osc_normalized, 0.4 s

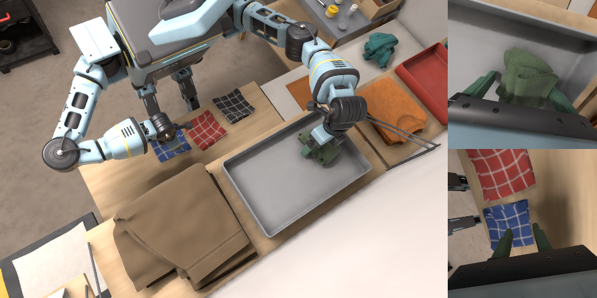R 325 -146 865, -1 19 -98, 100 0 -1, 41. L 663 200 1151, 8 -1 -100, 0 100 -1, 106. Base. Camera 746 -314 1988, -25 27 -93, 53 84 10

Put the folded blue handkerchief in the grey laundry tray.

[0.000, 0.000, 0.000, 0.000, 0.000, 0.000, 0.25, 0.001, 0.001, 0.028, 0.000, 0.000, 0.000, -1.00, 0.000, 0.000, 0.000]
